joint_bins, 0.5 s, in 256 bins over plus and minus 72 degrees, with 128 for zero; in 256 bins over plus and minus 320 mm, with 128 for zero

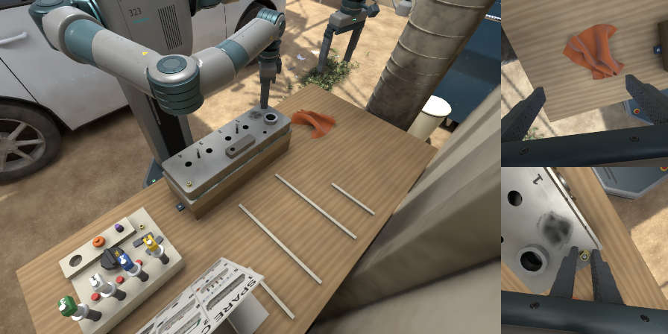R joints 88 -7 -87 97 88 -94 -124, 451 177 951, 0 -1 -100, -73 68 0, 21. L joints 100 68 -89 105 96 -99 28, 544 448 1039, 0 0 -100, -18 -98 0, 128. Torso joints 693. Base. Camera 918 -356 1482, -43 43 -79, 70 72 1

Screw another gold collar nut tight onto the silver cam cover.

128 128 128 128 128 128 112 0 128 128 128 128 128 128 128 254 128 128 128 128
